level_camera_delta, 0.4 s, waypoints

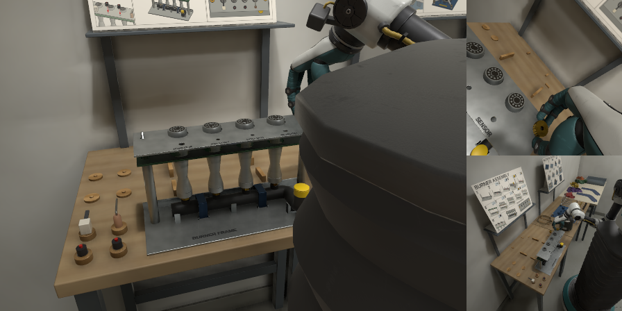R 134 201 599, 0 100 0, -56 0 83, 25, tips 14 27 124, 23 67 126, 6 67 126, -9 40 59, -22 40 54. Base. Camera 393, -1 44 90, 100 2 0

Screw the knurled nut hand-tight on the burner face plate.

R499500500500485500502t501499501i500500500m501501500r500500505l500500504 B500500500
